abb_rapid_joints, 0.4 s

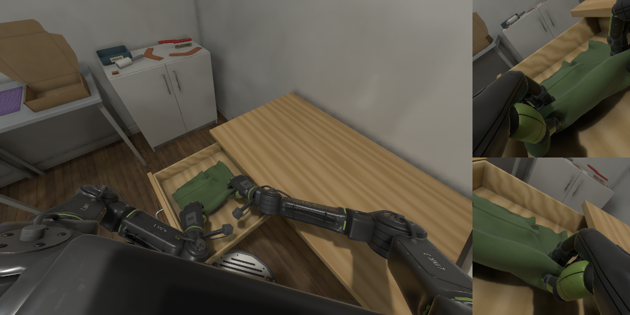R joints 46 22 -93 99 4 -36 67, 387 99 736, 7 31 -95, 71 65 27, 5, tips 17 41 122, 21 61 125, 4 60 124, -13 57 122, -28 57 109. L joints 32 42 -108 128 -24 -114 134, 277 194 739, 33 4 -94, -75 -59 -29, 3, tips 16 -40 123, 21 -59 126, 4 -57 125, -12 -54 121, -27 -52 110. Torso joints 414. Base. Head 13 53. Camera 95 17 1375, 59 13 -80, 22 -98 0
T_ROB_R: MoveAbsJ [45.8,22.3,-92.8,98.7,4.3,-36.3,66.7], vmax, fine, tool0;
T_ROB_R: g_MoveTo 4.7;
T_ROB_R: Set_thumb [16.6,41.1,122.4];
T_ROB_R: Set_index [20.5,61.4,125.5];
T_ROB_R: Set_middle [4.3,60.2,124.4];
T_ROB_R: Set_ring [-12.6,56.8,122.3];
T_ROB_R: Set_little [-27.6,57.2,109.2];
T_ROB_L: MoveAbsJ [32.4,41.9,-107.5,127.6,-24.1,-114.0,134.3], vmax, fine, tool0;
T_ROB_L: g_MoveTo 3.1;
T_ROB_L: Set_thumb [16.0,-39.7,123.1];
T_ROB_L: Set_index [20.9,-58.6,126.0];
T_ROB_L: Set_middle [3.6,-57.1,125.2];
T_ROB_L: Set_ring [-12.2,-54.2,120.9];
T_ROB_L: Set_little [-27.0,-52.3,109.6];
Set_torso [413.9];
Set_base [0.0,0.0,0.0];
Set_head [12.7,52.6];

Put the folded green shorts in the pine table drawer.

T_ROB_R: MoveAbsJ [41.4,25.3,-92.9,98.7,-1.7,-33.5,68.7], vmax, fine, tool0;
T_ROB_R: g_MoveTo 0.0;
T_ROB_R: Set_thumb [18.8,64.5,111.1];
T_ROB_R: Set_index [20.2,43.9,118.8];
T_ROB_R: Set_middle [4.6,53.3,121.4];
T_ROB_R: Set_ring [-12.2,55.9,121.1];
T_ROB_R: Set_little [-27.6,57.8,109.2];
T_ROB_L: MoveAbsJ [23.1,38.0,-102.2,121.8,-30.2,-112.5,131.8], vmax, fine, tool0;
T_ROB_L: g_MoveTo 0.0;
T_ROB_L: Set_thumb [19.0,-66.0,110.8];
T_ROB_L: Set_index [19.6,-40.1,118.7];
T_ROB_L: Set_middle [4.8,-48.3,121.0];
T_ROB_L: Set_ring [-12.5,-52.6,120.0];
